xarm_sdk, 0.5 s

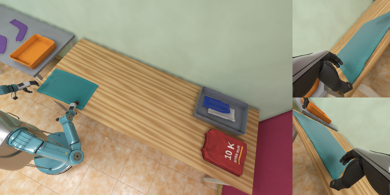R 426 -218 62, 23 10 -97, 89 39 25, 65, tips 15 7 125, 21 87 125, 4 87 125. L 424 229 61, 25 -5 -97, -94 23 -25, 65, tips 15 -7 124, 21 -87 125, 4 -87 125. Base. Camera 206 -881 1296, 43 12 -90, 41 -91 8
right.set_servo_cartesian([425.8, -217.8, 62.5, 165.5, 0.3, 113.8])
right.set_gripper_position(577)
right.move_thumb(15.0, 6.7, 124.7)
right.move_index(20.7, 87.0, 125.0)
right.move_middle(4.3, 86.7, 125.1)
left.set_servo_cartesian([423.9, 228.7, 61.2, -165.4, 0.7, -103.5])
left.set_gripper_position(571)
left.move_thumb(15.3, -7.1, 124.0)
left.move_index(21.3, -86.8, 125.0)
left.move_middle(4.2, -86.5, 125.1)
base.move(0.0, 0.0, 0.0)

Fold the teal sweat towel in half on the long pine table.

right.set_servo_cartesian([425.1, -210.2, 68.8, 167.5, -0.1, 114.1])
right.move_thumb(15.0, 6.6, 124.4)
right.move_index(21.4, 86.6, 125.1)
right.move_middle(4.1, 86.5, 125.1)
left.set_servo_cartesian([423.9, 231.1, 67.7, -167.5, 0.4, -103.8])
left.set_gripper_position(575)
left.move_thumb(15.2, -6.4, 124.5)
left.move_index(21.2, -86.4, 124.8)
left.move_middle(4.2, -86.6, 125.1)
base.move(-0.1, 0.0, 0.0)
